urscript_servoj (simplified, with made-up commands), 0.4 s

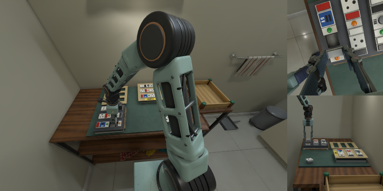R joints -16 28 25 116 -8 33 -47, 378 304 124, 1 16 -99, 100 1 1, 44. Torso joints 419. Base. Camera 1 128 709, 71 -5 -70, -8 -100 0
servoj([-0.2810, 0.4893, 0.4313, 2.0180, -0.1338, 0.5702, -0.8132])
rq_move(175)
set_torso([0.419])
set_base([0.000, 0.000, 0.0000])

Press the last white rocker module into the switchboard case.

servoj([-0.2789, 0.4883, 0.4308, 2.0255, -0.1328, 0.5755, -0.8145])
rq_move(195)
set_base([0.000, 0.000, -0.0001])
